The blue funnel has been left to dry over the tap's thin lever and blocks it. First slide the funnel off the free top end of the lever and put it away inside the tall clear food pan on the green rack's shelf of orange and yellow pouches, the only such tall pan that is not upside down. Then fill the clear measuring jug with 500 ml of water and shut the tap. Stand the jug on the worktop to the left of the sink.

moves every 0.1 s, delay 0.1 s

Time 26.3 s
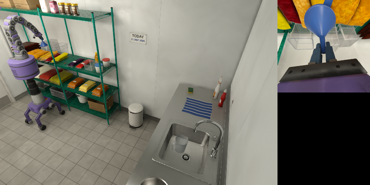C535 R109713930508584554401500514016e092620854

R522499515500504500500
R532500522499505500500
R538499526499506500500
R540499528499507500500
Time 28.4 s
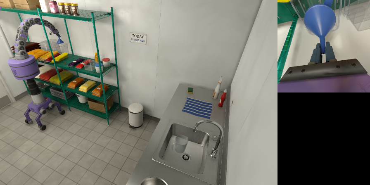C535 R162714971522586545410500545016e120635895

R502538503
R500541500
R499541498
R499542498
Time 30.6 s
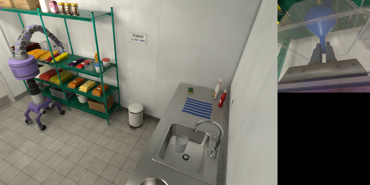C535 R163767972522586545410500545021e129667909

hold
hold
hold
R499494498
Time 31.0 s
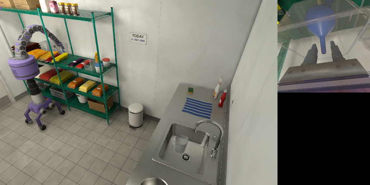C535 R163767972522586545410500545042e129667910

R499483497
R498470496
R498459495
R497453493
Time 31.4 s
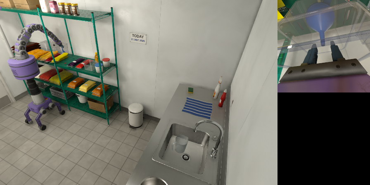C535 R163758971522586545411500545042e128662907

R494453487
R490460479499500500500
R484473467
R480484459
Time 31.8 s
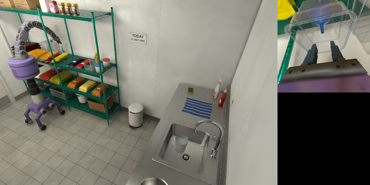C535 R159741965522586545410500545042e122647899

R477490455
R475489457
R471488460499499500500
R468484463499498500500
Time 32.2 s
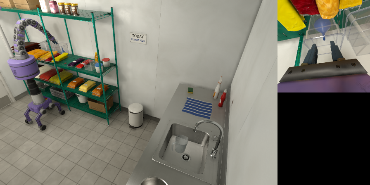C535 R149736946522586545410500544042e116638885

R466479469500497500500
R464477474500496501500
R462476477499496501500
R462474479499496500500
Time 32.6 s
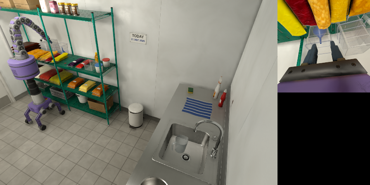C535 R133727934520586546408500540042e105629871

R464476480499496500500
R468479482499497501500
R475484487499498501500
R484488492500498500500
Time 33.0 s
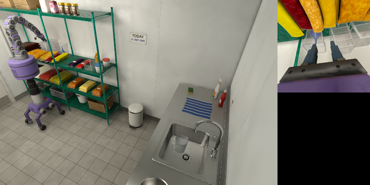C535 R119718926518586547407500536042e091622859

R493494496
hold
hold
hold
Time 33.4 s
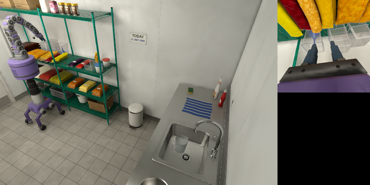C535 R116716925518586547406500535042e087620855

R500498497
hold
R501498497
hold
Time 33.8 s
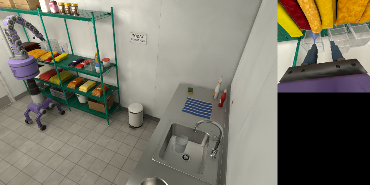C535 R116716924518586547406500535042e087620855

hold
hold
B499499500
B494497501
B485492501
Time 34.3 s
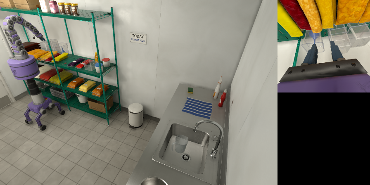C535 R116716924518587547406500534042e087620855

B476487502
B467482503
B460478503
B453474503
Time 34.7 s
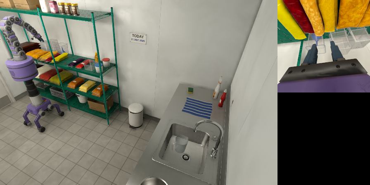C535 R115716911517587547406500534042e088620843

B449472504
B445471505
B441469505
B440468505
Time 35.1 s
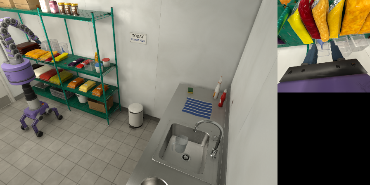C535 R116716886517587547405500533042e090620819

B441468505
B443469504
B445470504
B449472504
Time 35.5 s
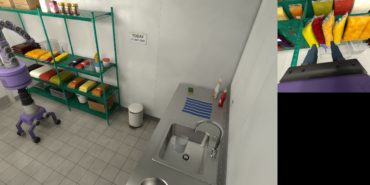C535 R117716857516586548405500531042e091620790

B454475504
B461479503
B468483503
B476487502
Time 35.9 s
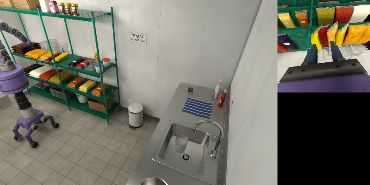C535 R118716835515586548405500530042e092620767

B485492501
B494496500
B499498500
B501496499
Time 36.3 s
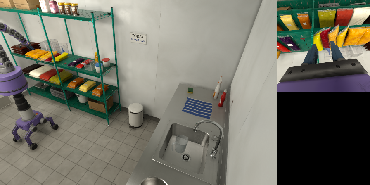C535 R119716829515586548405500530042e092620759

B502491498
B502487497
B503483496
B503479494
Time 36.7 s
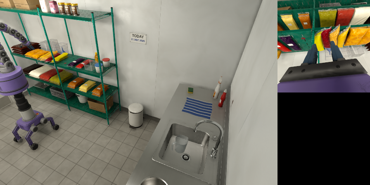C535 R122716829516587548405501531042e096620758

B503476493
B504473493
B505470492
B505467491
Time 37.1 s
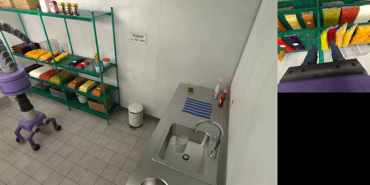C535 R136716824517586547405500533042e108620755

B505463490
B506459489
B507456488
B507453487
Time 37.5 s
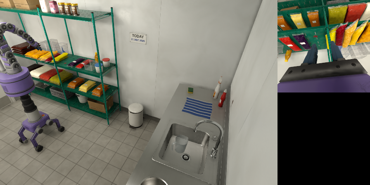C535 R155716819518586547407500536042e125620750

B507450487
B508447486
B508445486
B508443485
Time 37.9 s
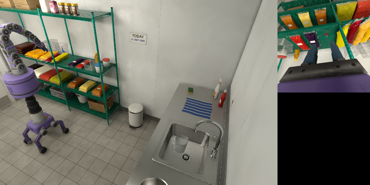C535 R182716810520586546408500539042e147620743

B508440484
B509438483
B509436483
B509434482
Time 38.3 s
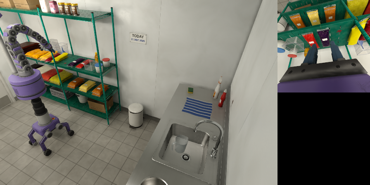C535 R212716798522586545410500544042e174620733

B509432482
B510431481
B510429481
B510428481
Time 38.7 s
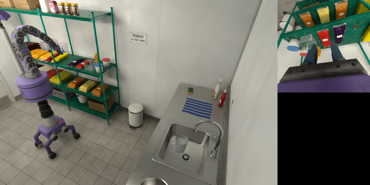C535 R246716782525586544413500549042e203620720

B510427481
B510427480
B511426480
B511425480
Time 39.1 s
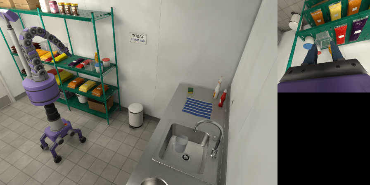C535 R281716764527587542416500554042e234620704

B510425480
B510425480
B510425480
B510425480
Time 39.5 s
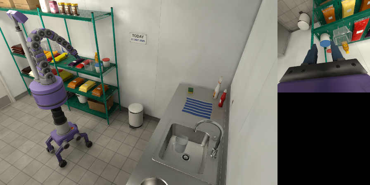C535 R315716743530586540419500559042e265620686

B510427480
B511426480
B511427481
B510428481
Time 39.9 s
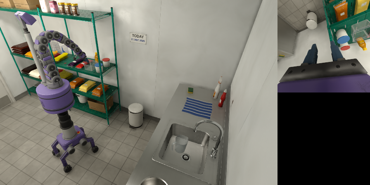C535 R348716720532587538423500564042e294620667

B510430481
B510431481
B509433482
B509435483
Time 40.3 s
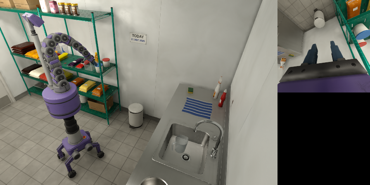C535 R378716697534587536427500568042e321620646

B509437483
B508439484
B508441484
B508443485
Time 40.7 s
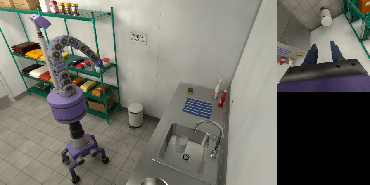C535 R403716674536587535430500572042e344620627

B508446486
B508449486
B507452487
B506455488
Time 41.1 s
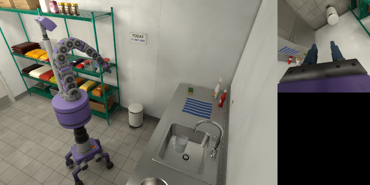C535 R424716654538587533434500575042e364620609

B506458489
B506461489
B505464490
B505468491
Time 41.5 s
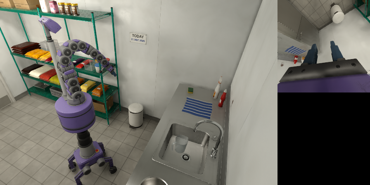C535 R440716638539587532436500577042e378620594

B505471493
B504474494
B503478494
B503482495
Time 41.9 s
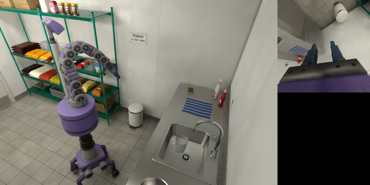C535 R450716627539587531438500578042e388620584

B502486496
B501489497
B501493498
hold
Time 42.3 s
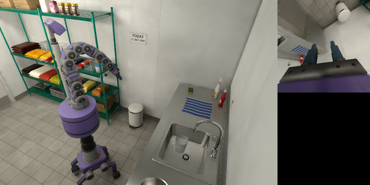C535 R454716621540586531439500579042e392620578

hold
hold
hold
hold
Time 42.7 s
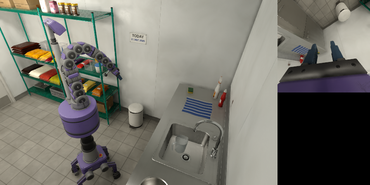C535 R454716621540587531439500579042e393620578

hold
hold
B501500499
B505498493
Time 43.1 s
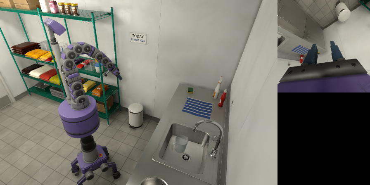C535 R454716621540587530439500579042e393620578

B512495484
B521492474
B529488464
B535485455
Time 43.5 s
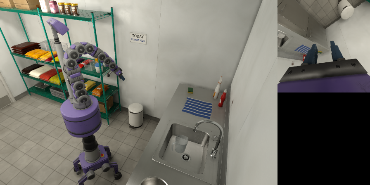C535 R465716617542586528444500583042e400620577

B542482446
B547479439
B552477433
B555475428
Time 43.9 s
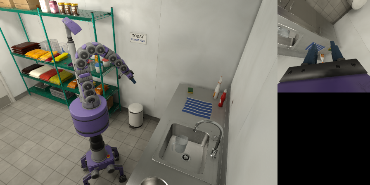C535 R496716601546586520459500591042e423620572

B558473424
B560472421
B561472421
B561471420
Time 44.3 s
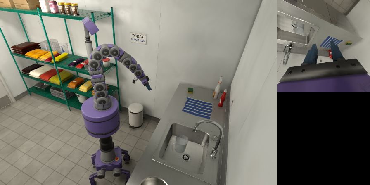C535 R532716571549587509481500598042e454620560

B560472421
B557474425
B554475429
B550477434
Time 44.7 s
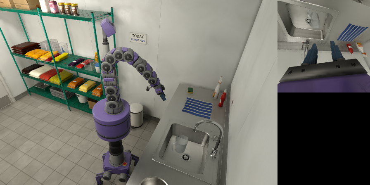C535 R561716532550587498504500600042e483620540

B545480441
B540483449
B534486457
B527489465
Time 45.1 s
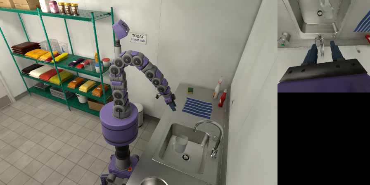C535 R575716500549587489521500598042e501620521

B519492475
B511495486
hold
hold
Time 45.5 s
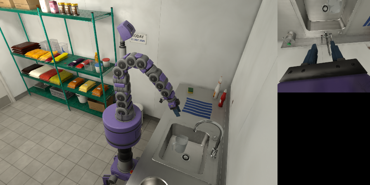C535 R579716487548587486528500596042e508620511

hold
hold
hold
hold
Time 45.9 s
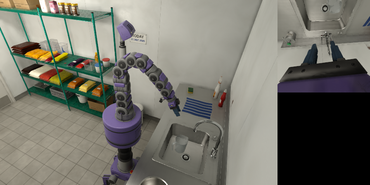C535 R579716488548587486528500596042e508620511

hold
R501512501500500500505
R503527502
R506539503501500500500
R506546505
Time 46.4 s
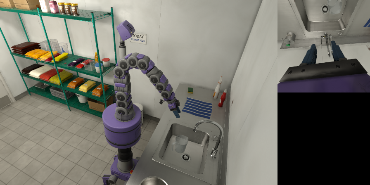C535 R581722488548587486528500596047e512623510

R506549505501500499500
R506549505
R507549505501500499500
R507549506501499499500
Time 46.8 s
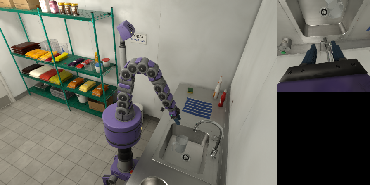C535 R584743490548587487528499596047e527635505

R506550506501499499500
R505550505501500499500
R506550505502500499500
R506550506
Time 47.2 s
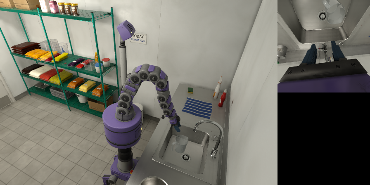C535 R588765493549587489527497596047e543653499

R506550506
R506550506501500499500
R507549505
R507549505501500499500
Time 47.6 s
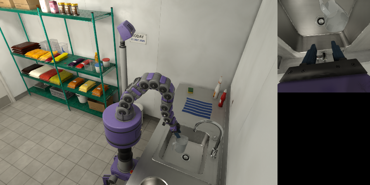C535 R592788495549587490527496596047e557674494

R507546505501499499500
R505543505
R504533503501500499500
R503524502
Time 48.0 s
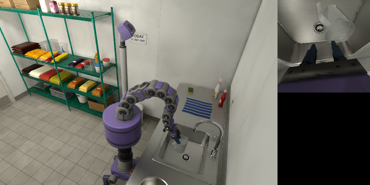C535 R595809497549587491527494596047e566696493

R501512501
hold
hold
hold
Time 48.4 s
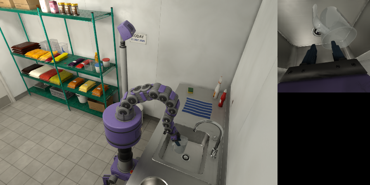C535 R597816498550586492527494596047e567703493

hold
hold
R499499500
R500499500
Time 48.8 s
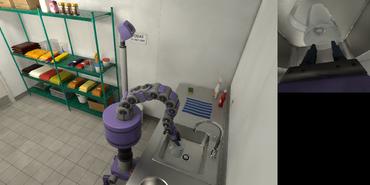C535 R597816498550586492527494596047e567703493

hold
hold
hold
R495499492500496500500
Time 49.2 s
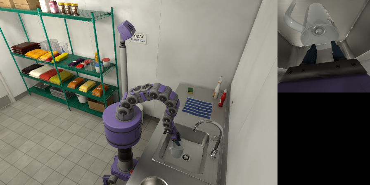C535 R597816498550586492527494596047e568703493

R491500483500492500500
R487501475501488500500
R486502472501486500500
R490505474500488500500
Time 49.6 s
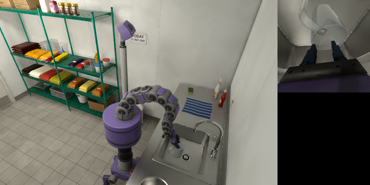C535 R593817490550586499513493599047e564704482

R496510479500490500500
R504517489500494500500
R510521497
R513524502
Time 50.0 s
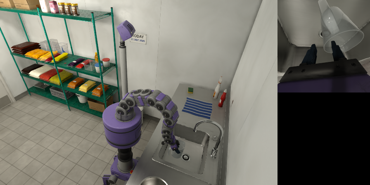C535 R593823483550586505501493600047e561709469

R514522502
R512519502
R508515502
R505507500
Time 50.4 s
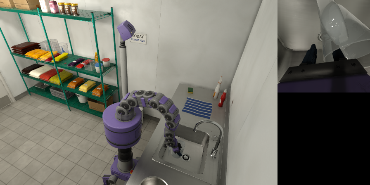C535 R599833484550587505501493600047e565719472

R501501500
hold
R499499500500500500460
R499499500500500500460
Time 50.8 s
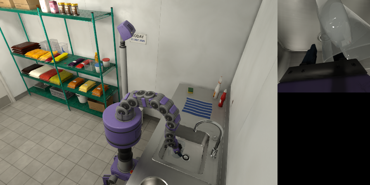C535 R600835484550587505501493600047e566721473

R499499500500500500460
R499498500500500499463
hold
R499499500500500500500
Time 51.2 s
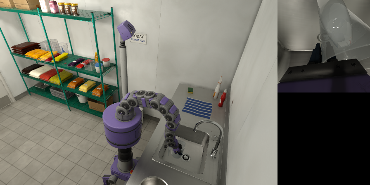C535 R600835484550586505501493600015e566721473

hold
hold
hold
hold
R506490495500503500500
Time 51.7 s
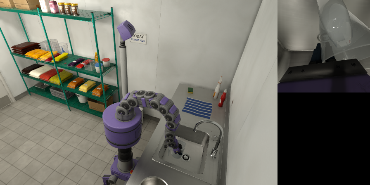C535 R600835484550586505501493600014e566721473

R513482490499507500500
R516484489500511500500
R516492489500514500500
R517497488500516500500
